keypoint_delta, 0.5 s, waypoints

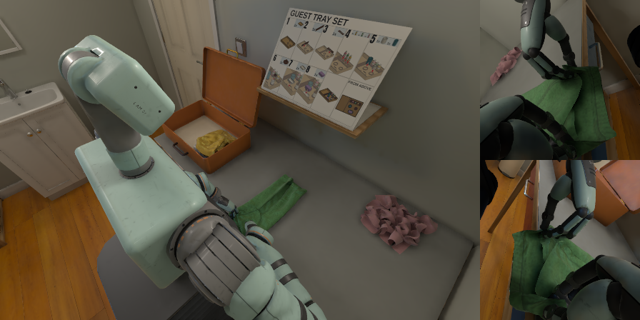R -16 806 370, 0 100 1, -11 -1 99, 0, tips 15 36 102, 18 49 105, 5 47 104. L -100 807 461, 0 100 0, -97 0 23, 0, tips 15 -37 102, 18 -49 105, 2 -45 104. Base. Camera 836, -5 72 69, 100 7 0

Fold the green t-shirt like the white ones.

R521453519491498490489500490t503531480i498473485m500489494 L522453518489499493489501492t503470481i498526486m503509495 B500500500
